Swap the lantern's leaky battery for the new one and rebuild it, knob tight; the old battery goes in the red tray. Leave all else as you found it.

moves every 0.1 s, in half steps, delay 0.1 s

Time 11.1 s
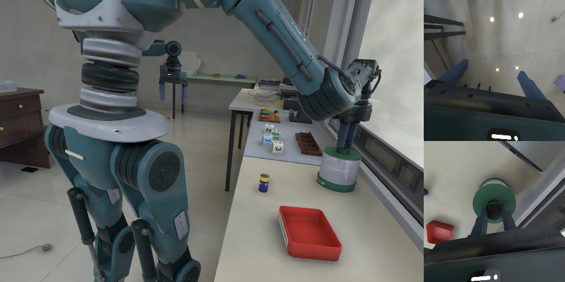C519 R603564428500600500583499556029e555519370 L459557525499600500414500552110e388504502

R498500501500390500500
R498500501500386500500
R498500501498386501500
R498500499500386500500
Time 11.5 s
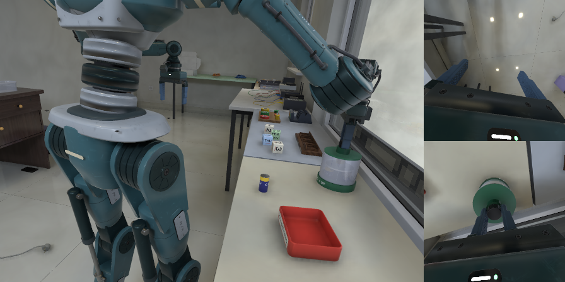C519 R602564427500600500521499598029e559513366 L459556525499600500414500552110e388504502

R499500498500386500500
R499500498498386501500
R499500498500388500500
R501500498500388500500
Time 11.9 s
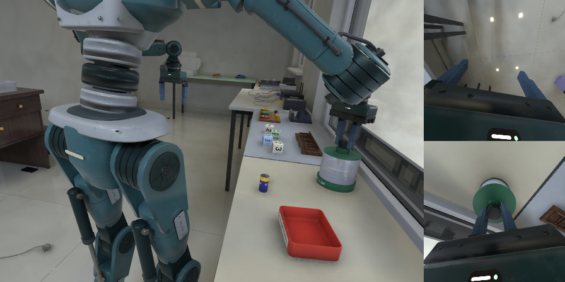C519 R602564427500600500441500581029e563508363 L459556525499600500414500552110e388504502

R501500498498386501500
R501500498500386500500
R501500498500386500500
R501500498498386501500
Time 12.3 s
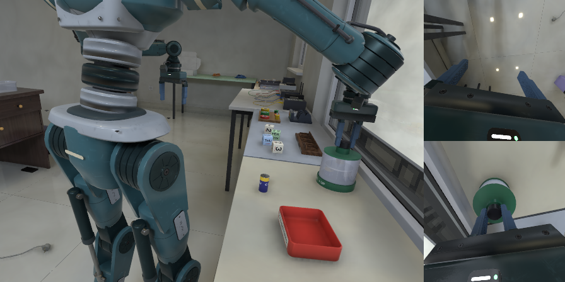C519 R602564427500600500401500511029e566503361 L459556525499600500414500552110e388504502

R503500497498388501500
R503500497500388500500
R503500497500386500500
R504500499498386501500
